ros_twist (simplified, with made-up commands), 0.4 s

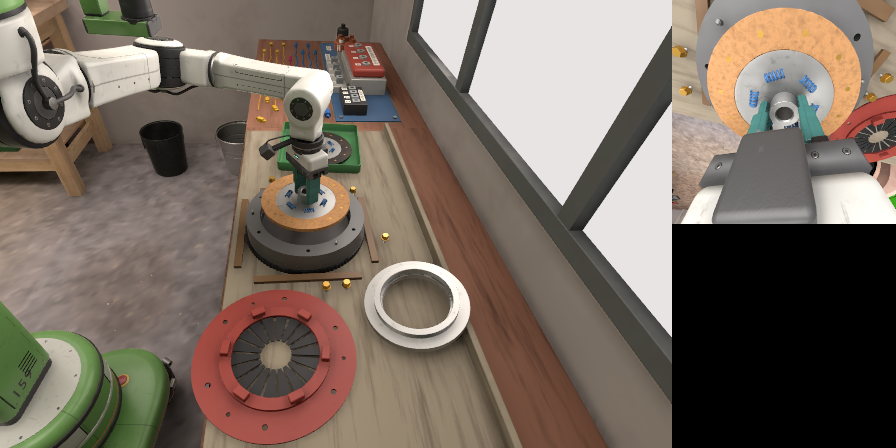R 699 246 149, 0 0 -100, 59 -81 0, 39. Base. Camera 734 -451 696, 4 73 -68, 100 0 6

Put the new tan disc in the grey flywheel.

twist: {linear: {x: 0.002, y: -0.002, z: -0.020}, angular: {x: 0.00, y: 0.00, z: 0.00}}
gripper: {position: 0.029}
cmd_vel: {linear: {x: 0.000, y: 0.000}, angular: {z: 0.000}}
